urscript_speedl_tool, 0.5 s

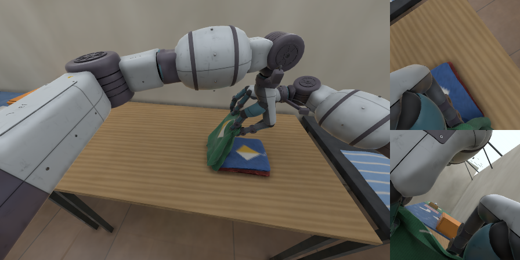R 172 326 505, -63 78 9, -77 -63 11, 5, tips 21 39 153, 31 64 155, 6 64 155. L 155 322 379, -63 77 7, -76 -64 11, 3, tips 19 -38 154, 29 -60 154, 6 -63 154. Base. Head 8 40. Camera 1337, 0 64 76, 100 0 0

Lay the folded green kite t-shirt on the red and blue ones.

speedl(in_tool([-0.001, -0.075, 0.003, -0.01, 0.00, 0.00]), a=5) # right
rq_move(255) # right
set_thumb([0.000, 0.000, 0.000]) # right
set_index([0.000, 0.000, 0.000]) # right
set_middle([0.000, 0.000, 0.000]) # right
speedl(in_tool([0.000, -0.075, 0.004, -0.01, 0.00, 0.00]), a=5) # left
rq_move(255) # left
set_thumb([0.000, 0.000, 0.000]) # left
set_index([0.000, 0.000, 0.000]) # left
set_middle([0.000, 0.000, 0.000]) # left
set_base([0.000, 0.000, 0.000])
set_head([0.00, 0.00])
